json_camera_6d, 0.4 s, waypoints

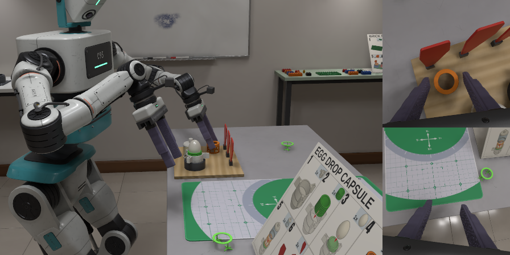R -50 85 1178, 43 89 17, -23 29 -93, 60. L 84 58 1659, 43 88 20, -15 29 -95, 70. Base. Camera 589, -1 -96 -29
{"right": {"position": [-0.050, 0.085, 1.178], "rotation": [0.876, -0.356, -0.326, -0.228, 0.290, -0.930], "gripper": 0.060}, "left": {"position": [0.084, 0.058, 1.659], "rotation": [0.892, -0.375, -0.253, -0.147, 0.288, -0.946], "gripper": 0.070}, "base": [0.000, 0.000, 0.000]}

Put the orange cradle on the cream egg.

{"right": {"position": [-0.050, 0.085, 1.178], "rotation": [0.876, -0.356, -0.326, -0.228, 0.290, -0.930], "gripper": 0.060}, "left": {"position": [0.084, 0.058, 1.659], "rotation": [0.891, -0.374, -0.257, -0.152, 0.288, -0.946], "gripper": 0.010}, "base": [0.000, 0.000, 0.000]}
